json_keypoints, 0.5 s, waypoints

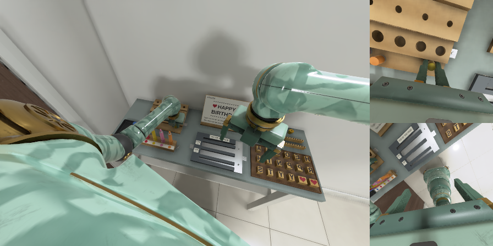R 348 25 1130, 0 0 -100, 0 -100 0, 110. L 465 382 828, 16 7 -98, 36 -93 0, 19. Base. Camera 93 44 1488, 50 36 -79, 59 -81 0
{"right": {"points": [347.8, 25.4, 1250.1, 347.8, 90.4, 1130.1, 347.8, -39.6, 1130.1]}, "left": {"points": [445.7, 374.5, 946.3, 472.3, 364.5, 828.2, 458.4, 400.4, 828.3]}, "base": [0.0, 0.0, 0.000]}

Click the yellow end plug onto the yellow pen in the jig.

{"left": {"points": [436.9, 375.6, 1002.1, 460.1, 374.2, 883.9, 452.9, 392.8, 884.0]}, "base": [0.1, 0.0, 0.000]}
